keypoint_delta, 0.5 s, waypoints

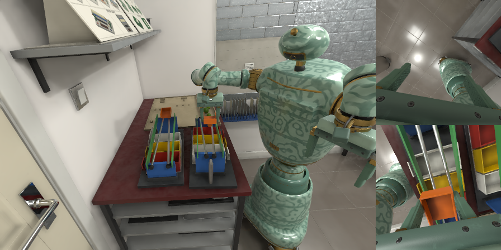R 78 393 724, 0 100 1, -100 0 7, 57. L 352 342 342, -1 100 0, -43 0 90, 110. Base. Camera 592, -3 50 87, 100 6 0

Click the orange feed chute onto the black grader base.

R485490311488502500508500494 L500500500500500500500500500 B500500500
